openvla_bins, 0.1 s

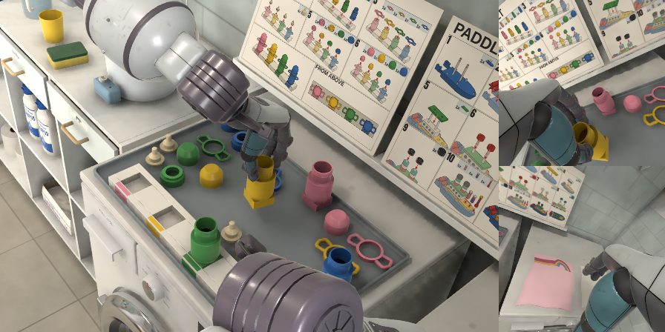R 121 246 653, -6 75 66, 96 -13 23, 119, tips 21 -14 152, 30 130 154, 6 130 154. L 23 -3 1164, -4 75 66, -59 52 -62, 32, tips 21 -33 153, 33 -85 154, 9 -85 154. Camera 912, 6 -75 -66

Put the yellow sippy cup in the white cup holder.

128 128 128 128 128 128 255 128 128 128 128 128 128 128 128 128 111 130 126 129 124 124 36 128 128 128 128 129 128 128 129 128
